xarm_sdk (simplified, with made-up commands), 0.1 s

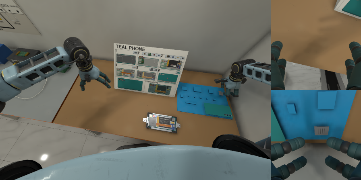R 406 -628 59, -9 -26 -96, 96 -28 -2, 30, tips 18 -23 109, 19 23 109, -19 23 109, -19 -23 109. L 462 159 189, 0 0 -100, 0 -100 0, 112, tips 19 66 131, 19 -66 131, -19 -66 131, -19 66 131. Base. Camera 121 -10 666, 51 -6 -86, -11 -99 0
right.set_servo_cartesian([406.3, -627.6, 58.7, -179.1, 16.3, 73.7])
right.set_gripper_position(232)
right.move_thumb(18.5, -23.4, 109.4)
right.move_index(18.6, 23.3, 109.2)
right.move_middle(-18.6, 22.8, 109.3)
right.move_ring(-18.6, -23.1, 108.8)
left.set_servo_cartesian([461.5, 159.2, 188.7, -179.9, -0.2, 0.0])
left.set_gripper_position(850)
left.move_thumb(18.6, 66.1, 131.0)
left.move_index(18.6, -66.1, 131.0)
left.move_middle(-18.6, -66.1, 131.0)
left.move_ring(-18.6, 66.1, 131.0)
base.move(0.0, 0.0, 0.0)

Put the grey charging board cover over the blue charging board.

right.set_servo_cartesian([412.8, -652.9, 37.2, -179.8, 17.7, 73.8])
right.set_gripper_position(233)
right.move_thumb(18.5, -23.6, 109.0)
right.move_index(18.6, 23.4, 108.8)
right.move_middle(-18.6, 22.9, 109.2)
right.move_ring(-18.6, -23.1, 108.7)
left.set_servo_cartesian([461.4, 159.6, 188.7, -179.9, -0.2, 0.0])
base.move(-0.3, -0.2, 0.0)
